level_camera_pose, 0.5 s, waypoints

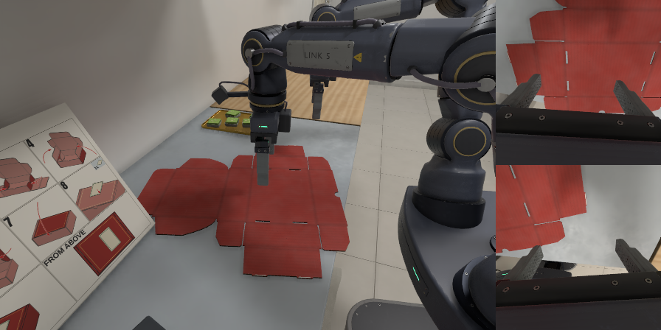R 185 325 835, 0 100 0, 16 0 99, 110. L 31 332 545, 0 100 0, 16 0 99, 110. Base. Camera 468, -1 53 85, 100 2 0
R546581459500600500516500599110 L508583386500600500516500599110 B500500500

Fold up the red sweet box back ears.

L508583387500600500516500599110 B492393568
